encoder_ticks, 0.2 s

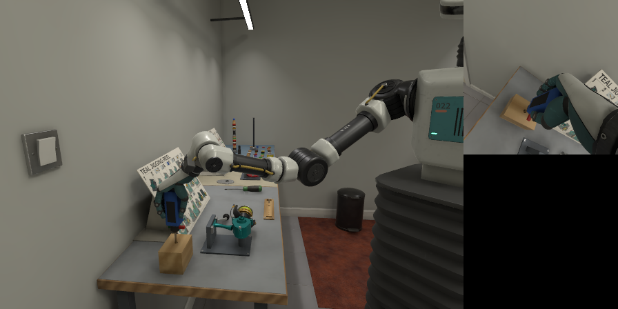R joints 49 16 58 -8 -74 31, 642 -442 970, 0 0 -100, 77 -64 0, 35, tips 16 23 124, 22 73 125, 4 73 125, -13 73 121, -28 69 109. Torso joints 390. Base. Camera 873 269 1300, -51 -83 -21, -85 53 -2
2604,2233,2705,1962,1201,2397,35,16,23,124,22,73,125,4,73,125,-13,73,121,-28,69,109,390,0,0,2048

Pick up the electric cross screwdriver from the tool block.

2630,2238,2740,1967,1143,2380,21,19,61,109,21,49,118,5,60,121,-12,67,120,-28,69,109,390,0,0,2048
